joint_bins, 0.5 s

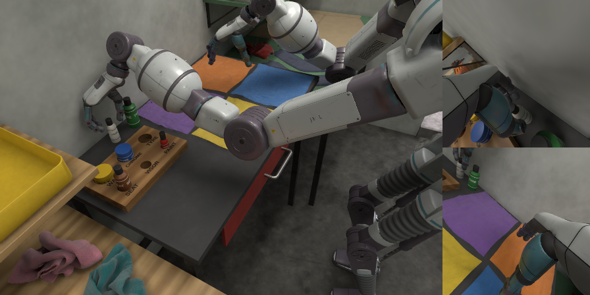R joints 43 26 -9 126 22 -103 22, 644 -241 970, 0 0 -100, 100 0 0, 119, tips 21 -14 152, 30 130 154, 6 130 155. L joints 74 -1 -19 63 -19 -97 62, 944 138 934, 0 -1 -100, -62 -79 0, 48, tips 21 -24 153, 30 -92 154, 6 -92 154. Torso joints 482. Base. Camera 306 802 1560, 26 -68 -68, -95 -30 -7

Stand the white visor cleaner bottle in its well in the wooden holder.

128 128 128 128 128 128 128 255 128 128 128 128 128 128 128 128 128 126 128 128 126 127 132 130 103 128 128 128 128 128 128 128 128 128 128 128 128 128
